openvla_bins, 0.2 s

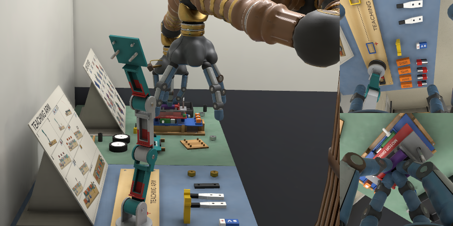R -1 -46 2169, -2 97 26, -2 -26 97, 6, tips 0 -23 178, 13 1 181, 0 3 175, -14 1 180. L 53 -23 1464, -2 96 27, 79 -15 59, 195, tips 0 110 179, 110 0 179, 0 -110 179, -110 0 179. Base. Camera 652, 2 -96 -27

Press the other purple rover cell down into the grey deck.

128 116 125 128 128 128 2 128 128 128 128 128 129 128 128 128 128 128 128 128 128 128 128 128 128 255 128 128 128 128 128 128 128 128 128 128 128 128 128 128 128
